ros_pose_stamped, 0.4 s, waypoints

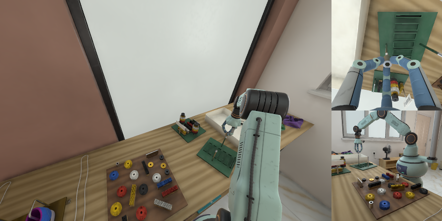R 357 -486 179, -1 1 -100, 17 99 1, 15, tips 0 -15 146, 14 8 146, -14 8 146. Base. Camera 48 171 780, 73 -36 -58, -44 -90 0
pose: {position: {x: 0.3568, y: -0.4858, z: 0.1788}, orientation: {x: -0.086, y: -0.996, z: -0.005, w: 0.004}}
gripper: {position: 0.0154}
thumb: {thumb_x: 0.0000, thumb_y: -0.0147, thumb_z: 0.1459}
index: {index_x: 0.0142, index_y: 0.0083, index_z: 0.1462}
middle: {middle_x: -0.0140, middle_y: 0.0077, middle_z: 0.1459}
base: {forward: 0.0000, left: 0.0000, turn_left: 0.000}

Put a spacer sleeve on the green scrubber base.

pose: {position: {x: 0.3559, y: -0.4861, z: 0.1649}, orientation: {x: -0.092, y: -0.996, z: -0.003, w: 0.006}}
gripper: {position: 0.0010}
thumb: {thumb_x: 0.0000, thumb_y: -0.0090, thumb_z: 0.1432}
index: {index_x: 0.0063, index_y: 0.0032, index_z: 0.1421}
middle: {middle_x: -0.0066, middle_y: 0.0036, middle_z: 0.1421}
base: {forward: -0.0003, left: -0.0002, turn_left: 0.000}
